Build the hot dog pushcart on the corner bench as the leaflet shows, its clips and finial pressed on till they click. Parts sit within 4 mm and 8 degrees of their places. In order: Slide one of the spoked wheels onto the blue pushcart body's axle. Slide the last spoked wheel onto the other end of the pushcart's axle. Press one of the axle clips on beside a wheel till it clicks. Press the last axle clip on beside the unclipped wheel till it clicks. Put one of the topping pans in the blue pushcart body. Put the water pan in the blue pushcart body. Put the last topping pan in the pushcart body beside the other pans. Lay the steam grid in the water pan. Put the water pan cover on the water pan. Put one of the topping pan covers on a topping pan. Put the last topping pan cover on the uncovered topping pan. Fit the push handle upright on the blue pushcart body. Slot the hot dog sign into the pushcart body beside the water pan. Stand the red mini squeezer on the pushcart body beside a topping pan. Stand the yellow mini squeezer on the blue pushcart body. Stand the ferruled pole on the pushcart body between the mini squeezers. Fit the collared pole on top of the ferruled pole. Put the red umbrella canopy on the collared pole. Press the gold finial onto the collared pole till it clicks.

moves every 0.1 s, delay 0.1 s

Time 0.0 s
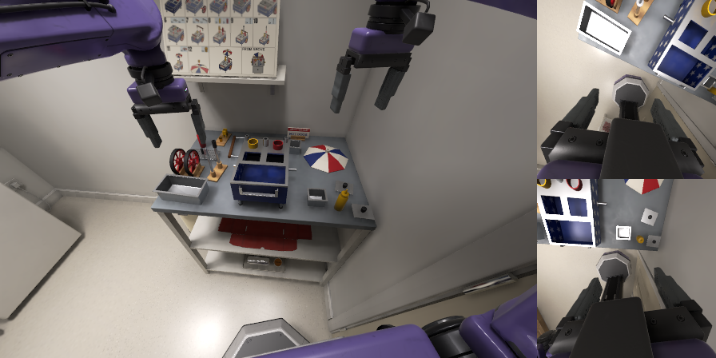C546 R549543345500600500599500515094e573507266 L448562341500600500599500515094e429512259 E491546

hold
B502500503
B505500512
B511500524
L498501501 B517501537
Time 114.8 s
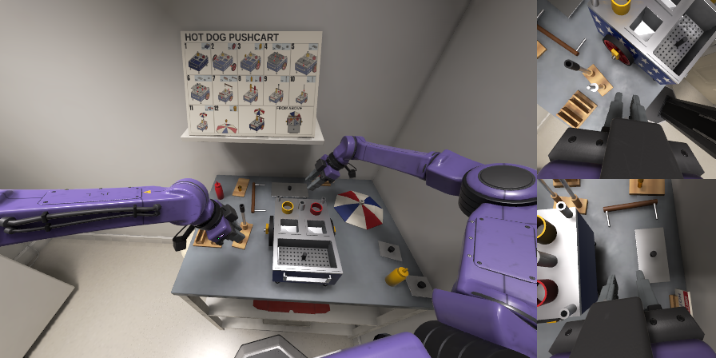C543 R541631382449585510503491600035e601560304 L477618318537591518544500410017e391540263 E488543

R471536545497536508500 L434495512e468521467
R476534542497534508500 L437495511e474519470
R485524528498523505500 L456497508e484512480
R493511514500512503500 Le493506491
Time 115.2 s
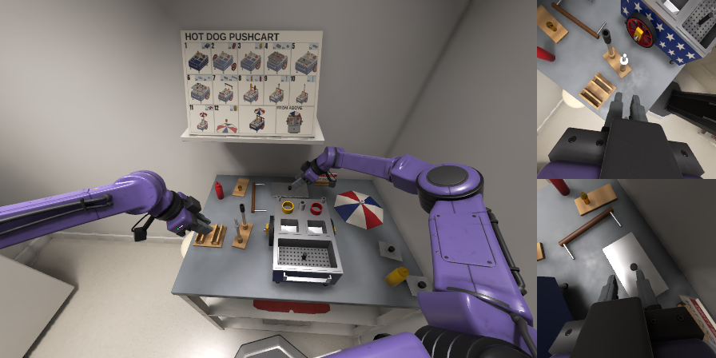C543 R531644398450582528546498589035e590567312 L454616322537591518544500410017e379548251 E488543

hold
hold
hold
hold
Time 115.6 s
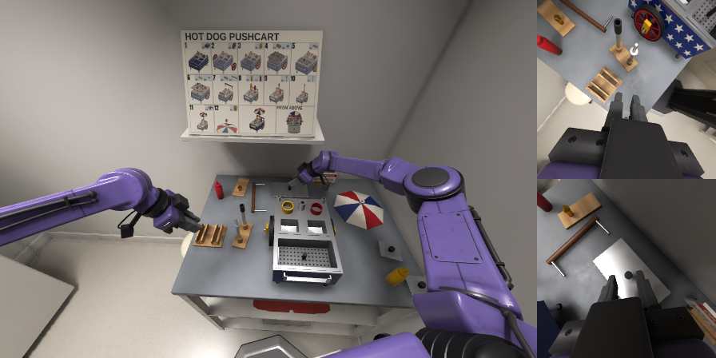C543 R529647402451581533555500583035e587569313 L448616323536591518544500410017e377550249 E488543

hold
L499500500
R499499500 L499499500
hold
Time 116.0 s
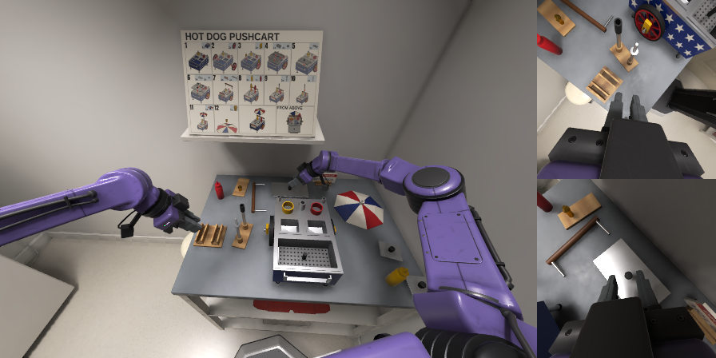C543 R530647402451581533555500583035e587569313 L448616323536591518544500410017e378549249 E488543

hold
hold
R497511503499499500500
R495522505
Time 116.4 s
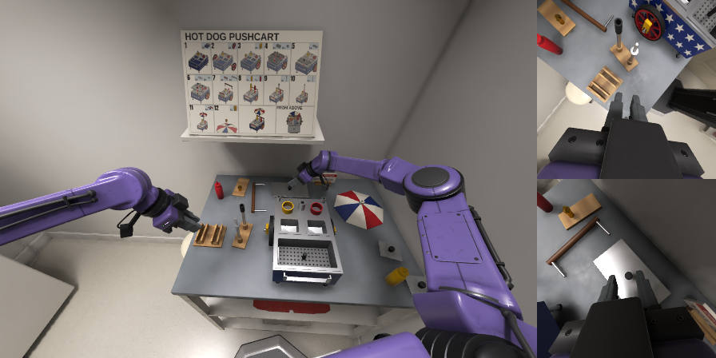C543 R529646402451581533555500583035e587569313 L448615323536591518544500410017e377549248 E488543

R494529506
R494526506 L500501501
R495520504
R497513502
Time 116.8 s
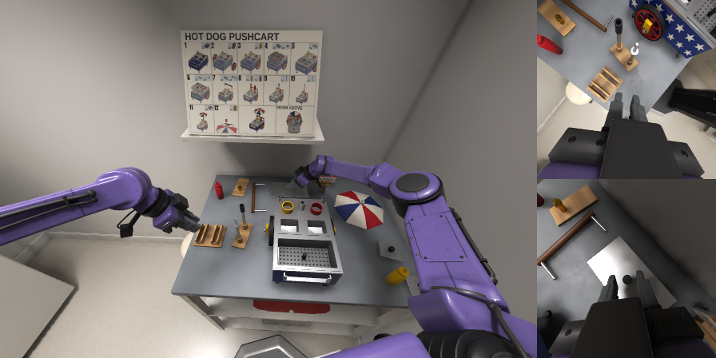C543 R527655404450581531554501584035e582575315 L448616323536591518544500410017e377549248 E488543

R498507500
hold
R500501500
hold
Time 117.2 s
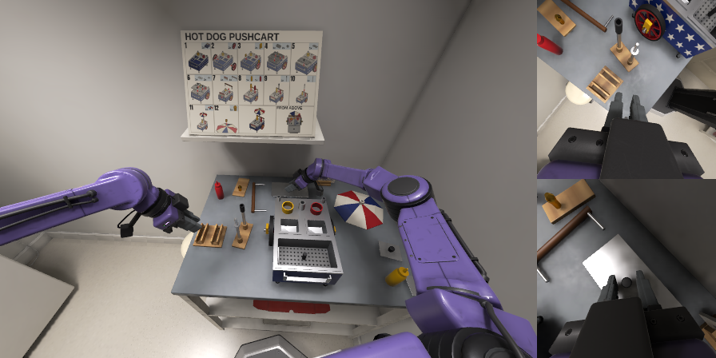C543 R526658405450581532554500584035e580578316 L448616324536591518544500410017e377549249 E488543

R500500500500500499465
hold
hold
hold
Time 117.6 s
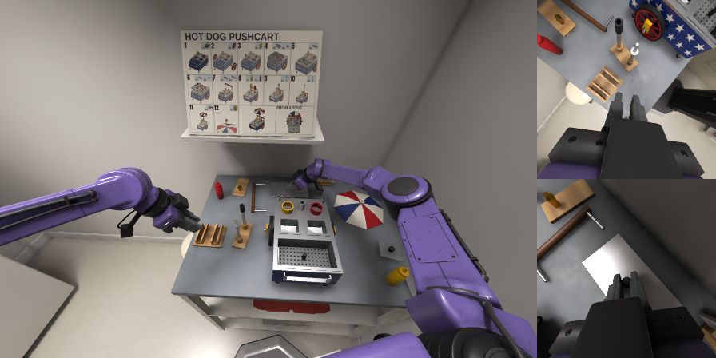C543 R526658405451581532554500584017e580578316 L448616324536591518544500410017e377549249 E488543

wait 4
R501500499
hold
hold
hold
R503480495500492503500
R506460489500484505500
R510443482501475508500
